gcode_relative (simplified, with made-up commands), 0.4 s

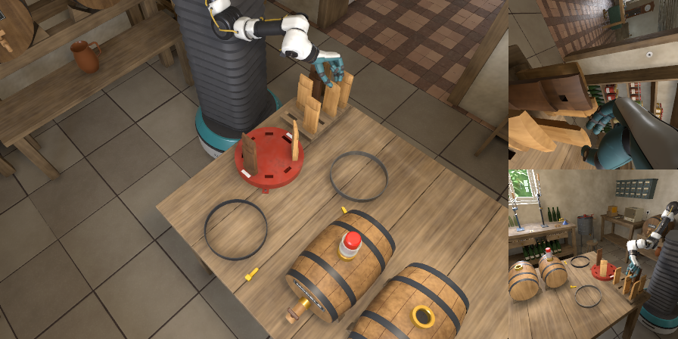R 612 -232 961, 59 -18 -79, 28 96 0, 26, tips 15 26 124, 24 67 126, 6 67 125, -10 40 66, -21 39 60. Base. Camera 874 -1169 1909, -30 43 -85, 87 50 -5

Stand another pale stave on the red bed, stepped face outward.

G91 G1 X-0.1 Y0.6 Z-7.7 A0.1 B-0.4 C0.0 S18.3
M100 (thumb) 0.0 4.9 0.0
M100 (index) 0.0 -5.9 0.0
M100 (middle) 0.0 -4.9 0.0
